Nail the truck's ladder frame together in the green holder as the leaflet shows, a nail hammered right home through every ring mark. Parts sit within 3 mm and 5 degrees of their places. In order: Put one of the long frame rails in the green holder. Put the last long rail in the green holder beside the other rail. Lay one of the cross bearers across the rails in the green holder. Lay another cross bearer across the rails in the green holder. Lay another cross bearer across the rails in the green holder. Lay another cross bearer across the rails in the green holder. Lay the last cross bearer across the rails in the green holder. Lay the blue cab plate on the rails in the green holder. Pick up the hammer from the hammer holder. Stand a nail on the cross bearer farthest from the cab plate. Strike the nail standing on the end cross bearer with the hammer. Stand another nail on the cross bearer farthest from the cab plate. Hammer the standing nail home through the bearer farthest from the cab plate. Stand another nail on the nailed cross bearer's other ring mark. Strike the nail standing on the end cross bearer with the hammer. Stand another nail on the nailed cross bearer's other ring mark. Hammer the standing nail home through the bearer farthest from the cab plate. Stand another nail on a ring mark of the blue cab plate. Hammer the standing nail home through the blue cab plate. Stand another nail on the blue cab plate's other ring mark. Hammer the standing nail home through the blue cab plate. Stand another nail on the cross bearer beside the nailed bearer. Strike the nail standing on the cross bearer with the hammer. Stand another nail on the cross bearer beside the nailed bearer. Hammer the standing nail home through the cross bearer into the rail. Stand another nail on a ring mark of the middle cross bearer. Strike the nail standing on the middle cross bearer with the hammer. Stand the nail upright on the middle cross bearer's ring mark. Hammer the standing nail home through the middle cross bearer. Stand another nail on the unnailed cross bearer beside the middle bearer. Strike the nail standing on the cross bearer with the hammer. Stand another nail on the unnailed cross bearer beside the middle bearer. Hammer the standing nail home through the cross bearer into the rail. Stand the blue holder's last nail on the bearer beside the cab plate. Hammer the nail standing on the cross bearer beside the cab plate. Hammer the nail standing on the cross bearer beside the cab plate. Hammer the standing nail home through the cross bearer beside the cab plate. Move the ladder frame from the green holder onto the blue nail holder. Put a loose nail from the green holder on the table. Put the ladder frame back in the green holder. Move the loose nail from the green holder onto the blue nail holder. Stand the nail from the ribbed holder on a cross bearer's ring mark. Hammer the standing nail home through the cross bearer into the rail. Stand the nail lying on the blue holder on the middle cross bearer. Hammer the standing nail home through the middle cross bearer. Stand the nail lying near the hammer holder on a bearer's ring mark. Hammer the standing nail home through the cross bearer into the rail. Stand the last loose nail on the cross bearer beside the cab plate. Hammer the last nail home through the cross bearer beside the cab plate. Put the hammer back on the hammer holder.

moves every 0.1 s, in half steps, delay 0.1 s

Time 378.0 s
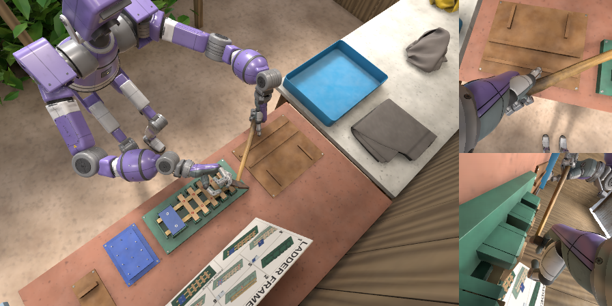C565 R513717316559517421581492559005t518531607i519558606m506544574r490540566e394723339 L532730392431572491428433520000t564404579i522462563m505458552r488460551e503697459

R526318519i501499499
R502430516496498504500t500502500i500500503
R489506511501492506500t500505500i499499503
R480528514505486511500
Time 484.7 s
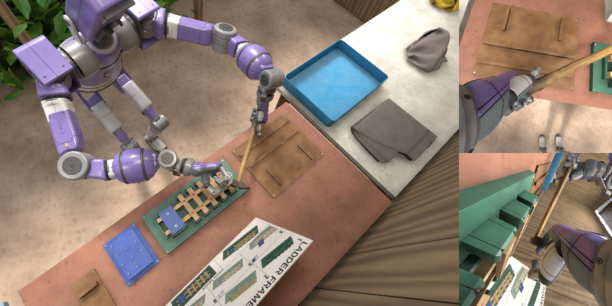C565 R513719316559515421580495559007t517531606i518563608m506543574r490541566e391708330 L532729391428568489432432528000t564403578i522461563m505459552r488460546e507690465

R498520496
R498524496
R498528496i501497499
hold
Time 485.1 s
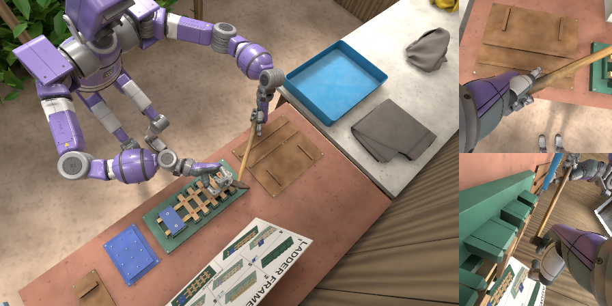C565 R513720316560515421580494559007t517531606i518564608m506543574r490541566e391709330 L532729391428568489432432528000t564403578i522461563m505459552r488460546e507690465

Ri501496499
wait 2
R498530496
R499532494
R499536494i501495498
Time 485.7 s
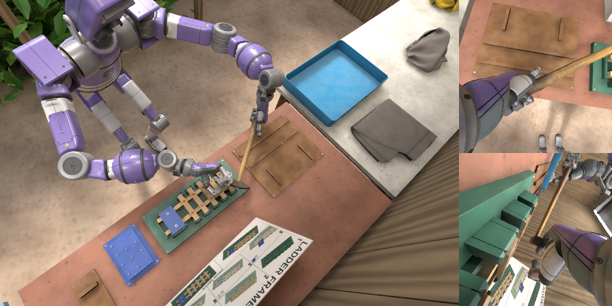C565 R513720316560515421580493559007t517531606i517564608m506543574r490541566e391709330 L532729391428568490432432528000t564403578i522461563m505459552r488460546e507690465

R499538494 L502502498
R499540494
R499540494i501495498
R498540496
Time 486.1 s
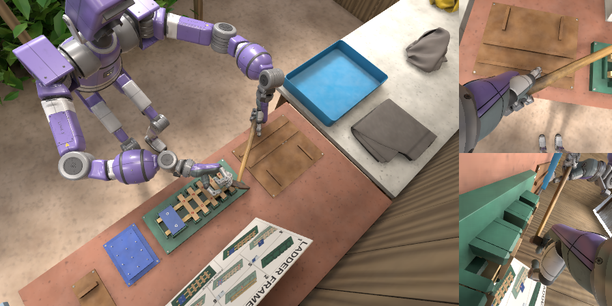C565 R513720316560515421580492559007t517531606i518564608m506543574r490541566e391710331 L532729391428568490432432528000t564403578i522461563m505459552r488460546e507690464

R498540496
R499542494i501494498
R497544494
hold
R497546494
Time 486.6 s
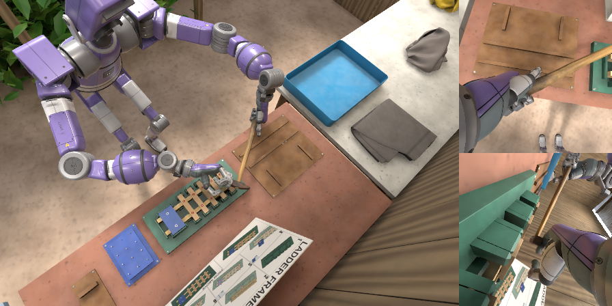C565 R513721316560515421580492560007t517531606i517564608m506543574r490541566e391711331 L532729391428568490432432528000t564403578i522461563m505459552r488460546e507690464

R499548494
hold
R497550494i502493497
R497552494
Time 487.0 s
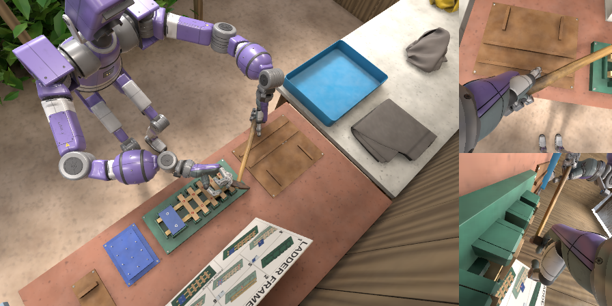C565 R513721316560515421580491559007t517531606i517564608m506543574r490541566e391711331 L532729391428568490432432528000t564403578i522461563m505459552r488460546e507690464

R497554494i502492497
R499556492
R499558492
Ri502491497
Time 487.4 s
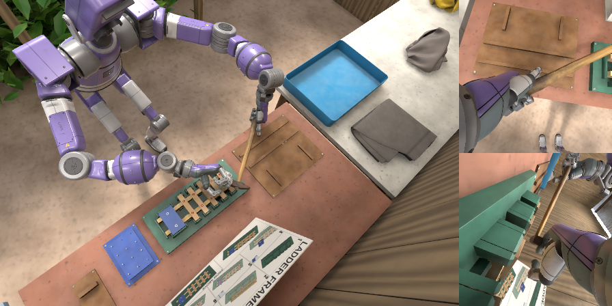C565 R513721316560514422580490560007t517531606i517564608m506543574r490541566e391712331 L532729391428569490432432527000t564403578i522461563m506459552r488460546e507690464

R497560494
R497560492
R497560492i502490496
hold
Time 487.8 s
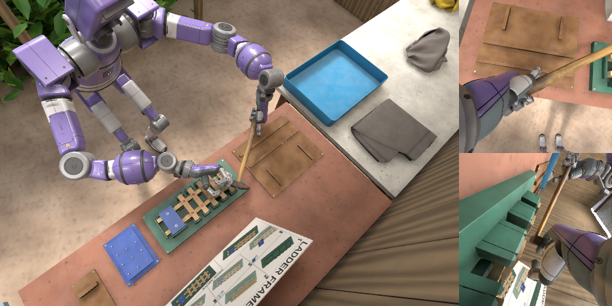C565 R513721316560515422580490560007t517531606i517564608m506543574r490541566e391712331 L532729392428569490432432527000t564403578i522461563m506459552r488460546e507690464

hold
R514446504
R529334515i502489496e538348466
R528308519i501497499e535346476
R508406517i499503503e517422494
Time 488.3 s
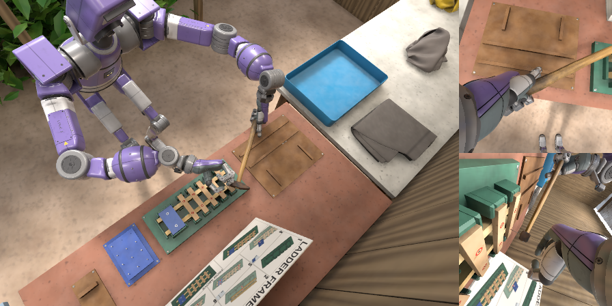C565 R517699317559515421580494559002t517531606i519555604m506543574r490541566e396690327 L533730391428568490432432528000t565403578i522461563m505459552r488460546e507690465

R495492493502504504500t500504500i500499503
R485526470507512507500t500505500
R473542455513518511500t500505500i500496501
R464554444517524514500t500504500i500496500
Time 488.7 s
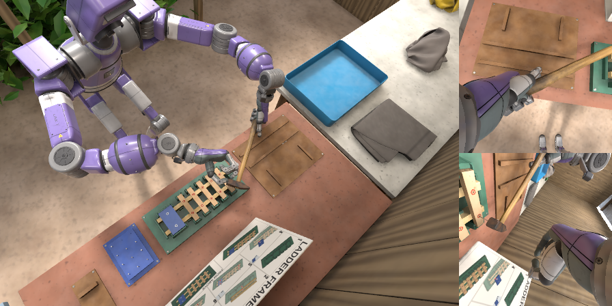C565 R515697314554520418584496554000t517535607i519554608m506543574r490541566e395689326 L532729391428568490432432528000t564403578i522461563m505459552r488460546e507690465

R463560438519526514500t500503500
R464558440519526512500t500503500
R469548450517522510500t500504500
R476536463513518509500t500505500
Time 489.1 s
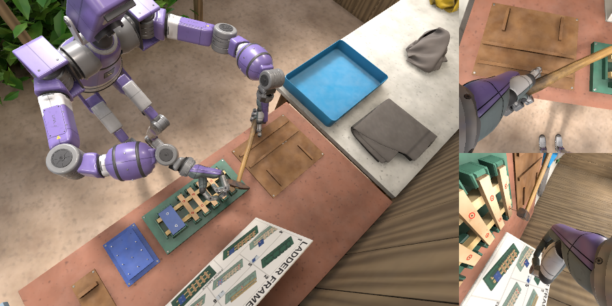C565 R506710301535536414593499537000t517538607i519552608m506543574r490541566e393691326 L532729391428568490432432528000t564403578i522461563m505459552r488460546e507690465

R486522476507510507500t500501499i500498499
R495510491t501502498i501496498m500500498r500500498
Rm500500497r500500497
Rm500500497
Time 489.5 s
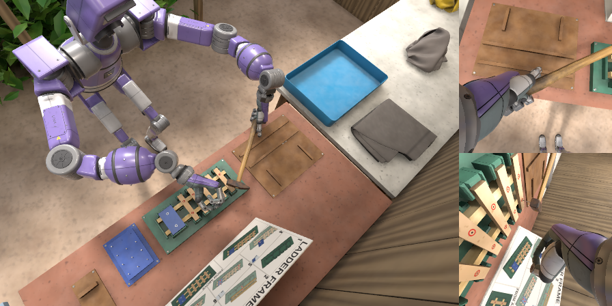C565 R503714297529541414595501532000t518540607i519551608m507543573r490541565e393691326 L532729391428568490432432528000t564403578i522461563m505459552r488460546e507690465

Ri500498499m500500497r500500497
Rm500500497r500501498 L500488500
L500468500
L500452500
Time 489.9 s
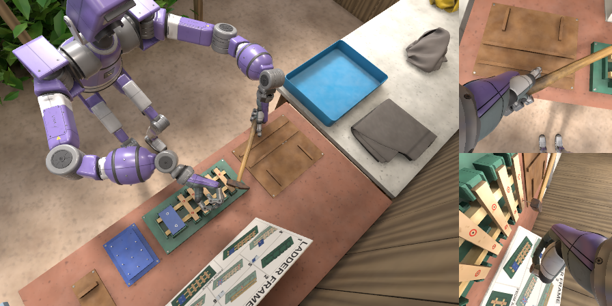C565 R503714297529541413595501532000t518540607i519551608m507543569r490541561e393691326 L532728391428568490432432528000t564403578i522461563m505459552r488460546e507689464

Rr500500499 L500444498
L502448498492498495500
Rt500502499 L504458498488496485500
L502464502483492472500
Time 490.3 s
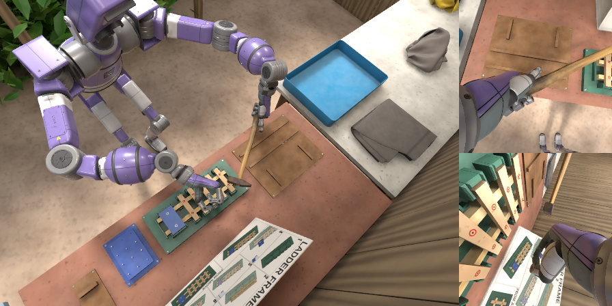C565 R503714297529541414595501532000t518540607i519551608m507543569r490541560e393691326 L533717391430571488429435528000t564403578i522461563m505459552r488460546e508685466

Ri501499499m500501499 L494468503482488458500
L489472505483486452500e501490568
L485474504483486450500
Rt500501499 L485474504482486448500
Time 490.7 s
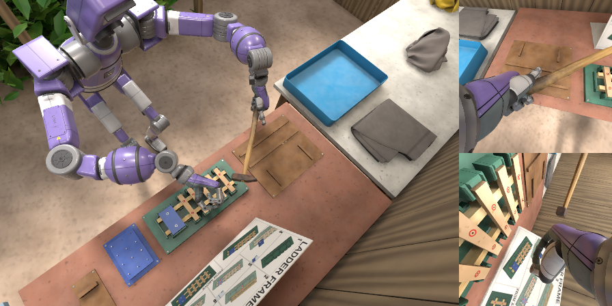C565 R504714297529541414595501532000t518540606i520551608m507544568r490541560e393691326 L532712391457587477411463526000t564403578i522461564m505459552r488460546e508683479

L486476502483486450500
L486476502485486450500
L486478502485486450500
Rt500502499 L486478502484486448500
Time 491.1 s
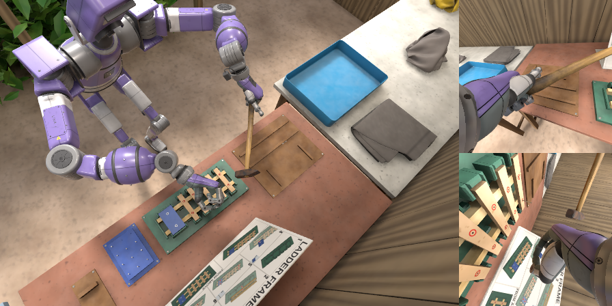C565 R504714297529541414595501532000t517539606i520551608m507544568r490541560e393691326 L531707391496594466402502517000t564404579i522461564m505459552r488460546e507683486

L486478502484486448500
L486480502486486448500e500506496
L486482500485486450500
L488480501485486450500
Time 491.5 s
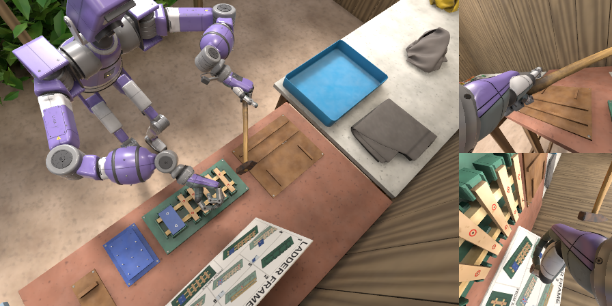C565 R503714297529541414595501532000t517539606i520551608m507544568r490541560e393691326 L529702392535585460409541506000t565404579i522462563m505459552r488460546e507685485

L488482501485488452500
L490486501486490460500
L494488501489492471500
L496406483462492484500e503482470
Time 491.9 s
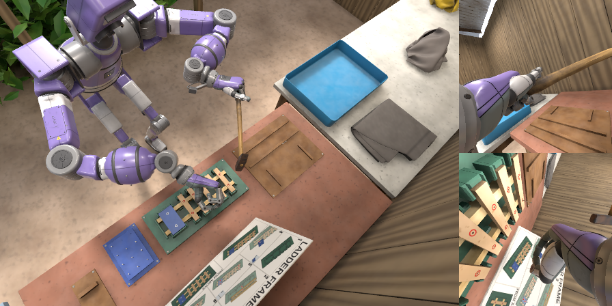C565 R503714297529541414595501532000t517539606i520551608m507544568r490541560e393691326 L528698392563566458426567495000t565404579i522462563m505459552r488459547e507689481

L496280459416496499500e506446446
Ri500498499 L496356477443498502500e503464470
L500610522534500500500e497530528
L509792547599500495500e491576543
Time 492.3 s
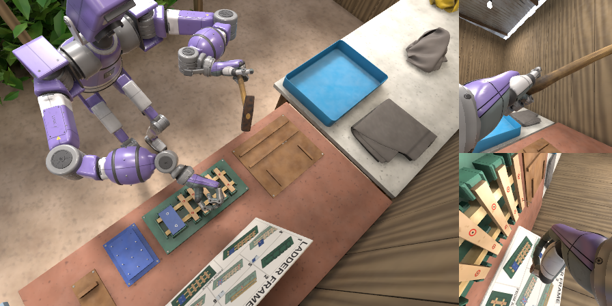C565 R503714297529541413595500532000t517539606i520551607m507544568r490541560e393691326 L527675387567549444430566473000t564403577i522462562m505459552r488459547e508685477

L508830557615500493500e488586519
Ri500498499 L499660530557500496500e494542503
L494394483461500504500e504472502
L493342469429502506500
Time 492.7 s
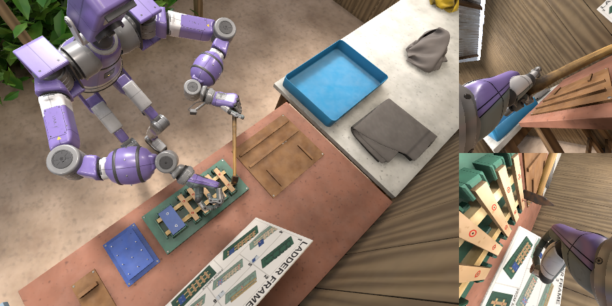C565 R504714297529541414595501532000t517539606i520551607m507544568r490541560e393691326 L528721396569569477432572512000t564404579i522463563m505459552r488459547e507693479

L496486485455502503500t499500500
L502592498490500503500t501502503
L502556498
Lt501501501
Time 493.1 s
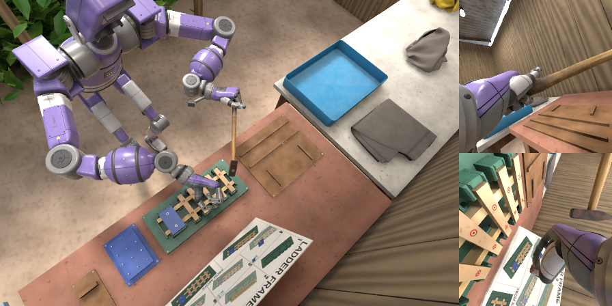C565 R504714297529541414595501532000t517539606i520551607m507544568r490541560e393691326 L528715392568561459431572493000t564403579i522463562m505459552r488459547e506697480

hold
hold
R499502506500496500500
R496502514500486500500
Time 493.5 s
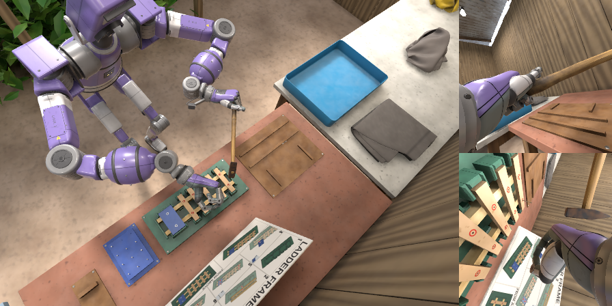C565 R504714297529541414595501532000t517539606i520551607m507544568r490541560e393691326 L528715392568561459431572493000t564404579i522463562m505459552r488459547e506698480

R493504523502478500500 L498498502496500502500
R495504532502470502500 Le502492500
R494506534502466502500
R494506534502464502500e469474491
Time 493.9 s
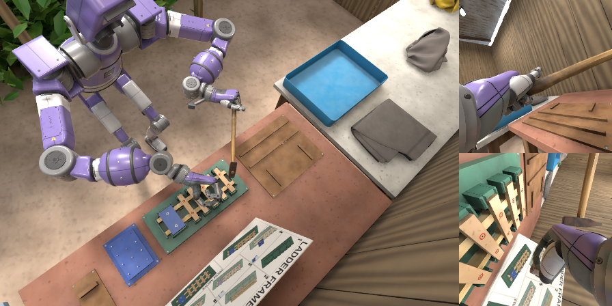C565 R503715303544542420587501549000t517539606i520551607m507544568r490541560e387689324 L528715392568561459431572493000t564404579i522463562m505459552r488459547e506696480

R494506534502462502500e477462491 L500498500
R494506534502464502500e481454494
R496508534504466502500e492446497
R499506532504470500500e506432503
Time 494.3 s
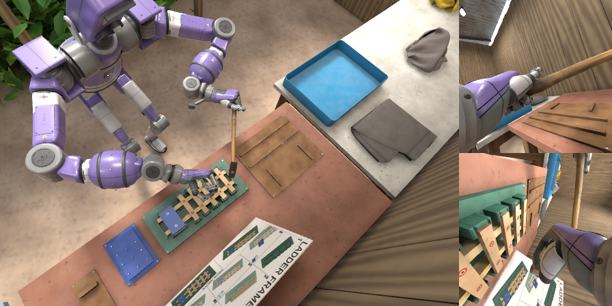C565 R502717311563544435571502570000t517539606i520551607m507544568r490541560e383680322 L528715392568561459431572493000t564404579i522463562m505459552r488459547e506696479

R499506528502474500500i500499499e521404514 Le500502502
R497504524502476500500e539378530
R494502519502476502500e546388539
R492500517500474502500e540428535
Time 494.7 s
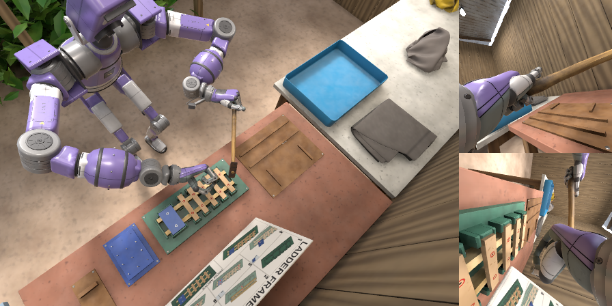C565 R503717318574544450556500583000t517539606i520551607m507544568r490541560e389659327 L528715392568561459431572493000t564404579i522463562m505459552r488459547e506696480

R493508527502468504500e531462526
R495508532502464504500e525486515
R498508534502466502500e519504506
R502514536504466502500i500498499e524518503
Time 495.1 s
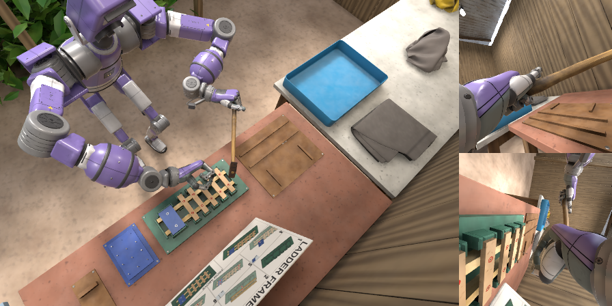C565 R502718324583546469535501594000t517539606i519551607m507544568r490541560e394655331 L528715392568561459431572493000t564404579i522463562m505459552r488459547e506696479

R516520538502466502500e534534502
R528528537502470502500e542544505
R541532531502482502500e542552505 Le500498502
R542532521e532552503 Le500500500
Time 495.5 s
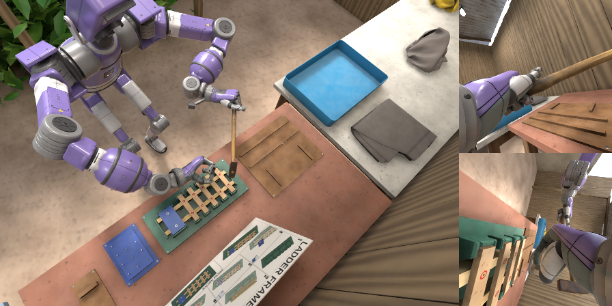C565 R506723333587548489512500599000t517539606i519551607m507544568r490541560e403664332 L528715392568561459431572493000t564404579i522463562m505459552r488459547e506696479

R527532511e518544500
R512528503e502536496
R502520500
R500510498
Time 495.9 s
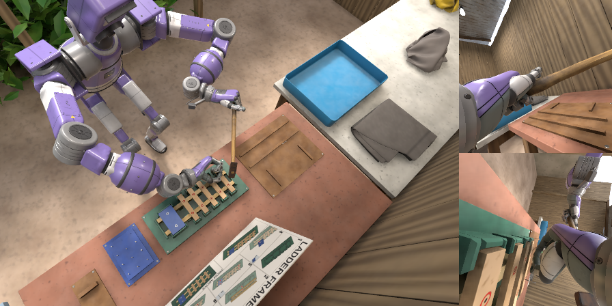C565 R511730335587548490511499599000t517539606i519551607m507544568r490541560e405671332 L528715392568561459431572493000t565404579i522463562m505459552r488459547e506696479

R498514502
R500510500e494514495
Rt501503498i501497499
R498510500t501504498m500500499r500500499
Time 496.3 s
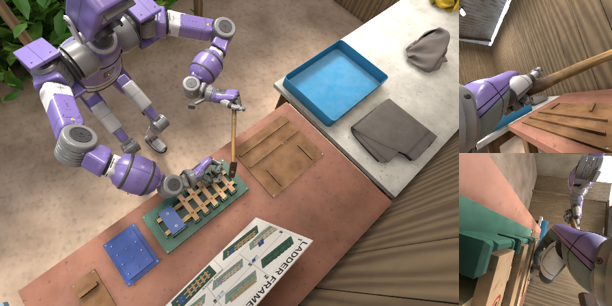C565 R511731335588547490512499599000t517539606i519551607m507544568r490541560e404673331 L528715392568561459431572493000t565404579i522463562m505459552r488459547e506696479

Ri501496499m500500498r499501498
Rm500500497
Rr500501498 L499460492482502502500
L498336468439506503500e507460493
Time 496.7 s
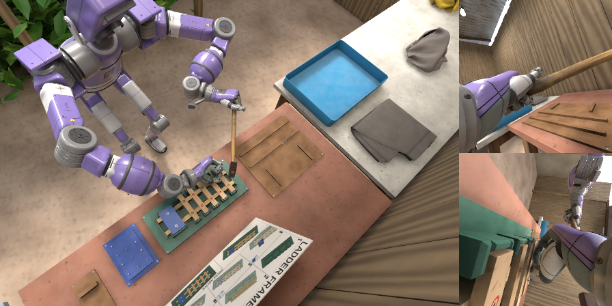C565 R511730335587547490512499599000t518540606i520550607m507544565r490542558e404673331 L528715392567561458431571492000t565404579i522463562m505459552r488459547e506696480

Ri500497499 L496300463429508504500
L496498500498506500500e499500512
Rt500502499i499498499 L504736539579502495500e487556527
Ri500499499m500500502r500499501 L510832555614500492500e483580508
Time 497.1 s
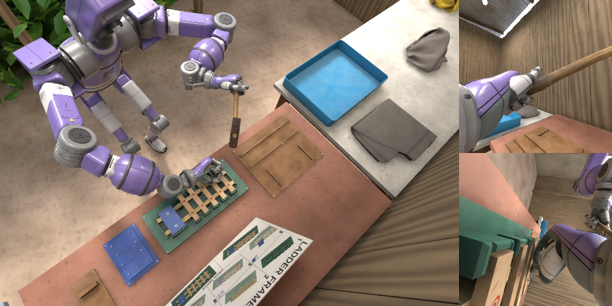C565 R511730335588547490512499599000t518540606i520550607m507544565r490543557e404673331 L527702389565555448430570486000t564403578i522462562m505459552r488459547e506695481

Ri500498499r500499502 L503752545587500493500e485564486
Rt501504498i501497499 L496510504502500500500e500502502
Rm500500499r500501500 L496342477453500509500e509454513
Rr500501499 L499352474463500504500
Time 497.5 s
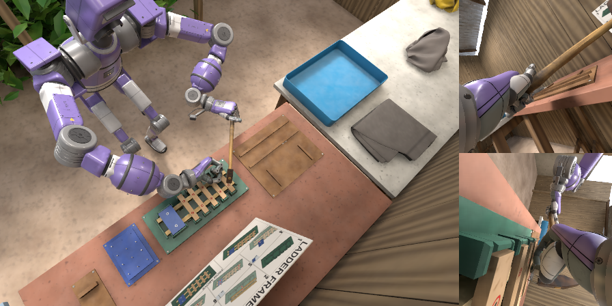C565 R511731335587547490512499599000t517540606i520550606m507544566r490542559e404673331 L528729394566565463431573504000t563401575i522462562m505459552r488460547e505698482

L499438490486500500500t500501502
Rr500500499 Lt501502503
hold
Rt501503499i500497499m500500499
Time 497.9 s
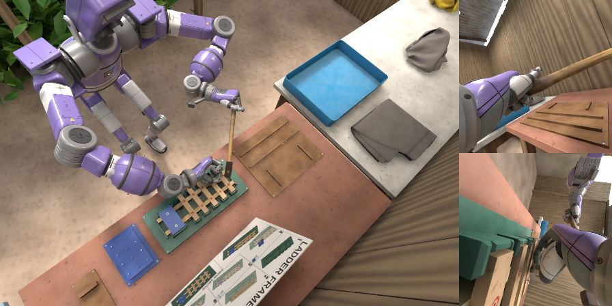C565 R511730335587547490512499599000t518540606i520550607m507544565r490542558e404673331 L528716392566562457431572497000t565403579i522463562m505459552r488459547e506696482

Rt500502500i499499500m500500501r500500501 L500494498
Ri500499500m500500502r500499501 L500400482463500504500e505476490
Rt500502499r500499502 L498276460417500507500e511450471
Rt501504498i501496499r500500501 L496382479455500503500e506474487
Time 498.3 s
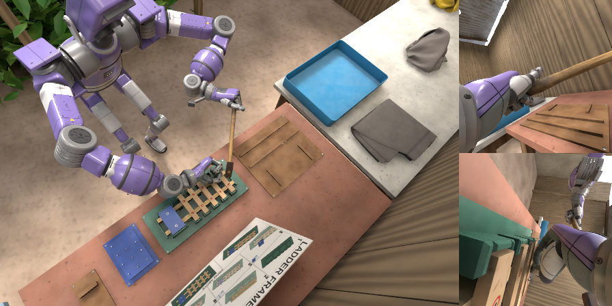C565 R511731335587548490512499599000t517540606i520551607m507544566r490542559e404673331 L528700388565554447430570485000t565404579i522463562m505459552r488459547e507691479

Rm500500499r500500499 L499638524545500497500e494532519
Ri500496498r500501498 L509806549603500493500e486574521
Rm500500498 L506828555614500492500e483584490
L499632524545502497500e491534493
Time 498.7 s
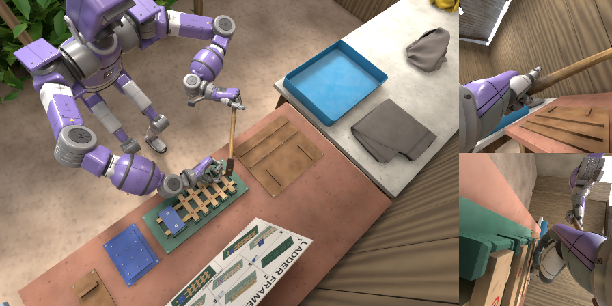C565 R511731335587548490512499599000t517540606i520550607m507544566r490542558e404673331 L528730394567567468432573509000t564402577i522462562m505459553r488459548e505702479

L495390487465500506500e506468517
L501230456419498509500e516428500
Rt500502499i500499500m500500501r500499501 L496178443396500509500e517420470
Rt501504499i501497499m500500502 L494362479457500503500e506466483
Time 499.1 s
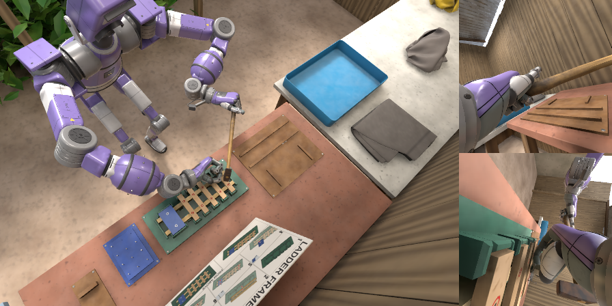C565 R511731335587548490512499599000t517540606i519550607m507544565r490543557e404673331 L528702388565553446430570484000t564403579i522463561m505459552r488459548e507691479

Rm500500501 L502630522549500497500e494528517
Rm500500499 L509804549605500493500e486572521
R500512500r500501499 L506830557616502491500e483580490
L499632524547502495500
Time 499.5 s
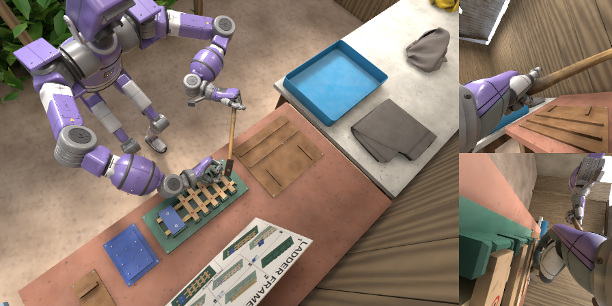C565 R511730335587547490512499599000t517540606i520551607m507544565r490542558e404673331 L528731394567568469431572510000t564403579i522463561m505459552r488459548e505702480

L496388485463500506500e505470513
Rt500502499i499498499 L499228454415498509500e516428502
Rt500501499m500500502r500499501 L496172441392500508500e517422472
Ri500499500r500499502 L494354477449500504500e507466487
